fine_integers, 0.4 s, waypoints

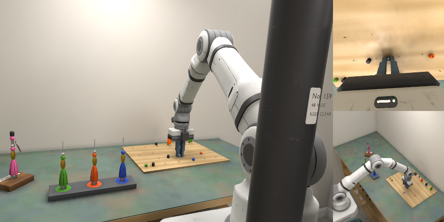R 685 -96 22, 0 0 -100, 9 -100 0, 10. Base. Camera -245 342 376, 92 -36 -15, -35 -93 6
68516,-9631,2230,31343,1360,-8,1048,0,0,0

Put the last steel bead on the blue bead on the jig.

66733,-7004,6367,31344,1358,-1,37,22,3,0
